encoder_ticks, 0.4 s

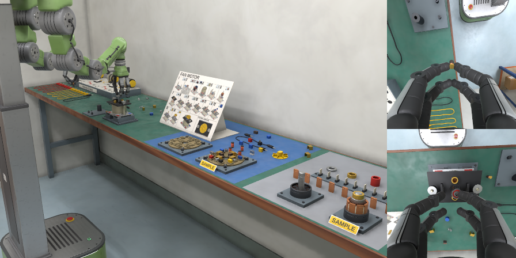R joints -33 14 40 58 122 146 64, 494 73 157, -1 0 -100, 0 100 0, 22, tips 19 -18 147, 18 20 148, -18 18 147, -18 -18 147. L joints 42 -22 78 57 61 -149 11, 372 461 175, 0 -1 -100, -99 14 0, 4, tips 19 10 146, 18 -10 146, -18 -4 145, -18 6 145. Torso joints 758. Base. Camera -548 -1906 641, 58 75 -30, 79 -62 -2
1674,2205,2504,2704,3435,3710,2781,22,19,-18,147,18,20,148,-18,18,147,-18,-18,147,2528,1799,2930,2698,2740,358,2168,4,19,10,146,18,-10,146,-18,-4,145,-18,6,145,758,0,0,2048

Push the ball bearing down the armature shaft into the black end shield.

1664,2214,2510,2695,3422,3721,2780,8,19,-14,146,18,12,146,-18,14,146,-18,-15,146,2529,1798,2931,2699,2741,358,2167,0,19,-3,140,18,10,137,-18,12,137,-18,-11,137,758,0,0,2048
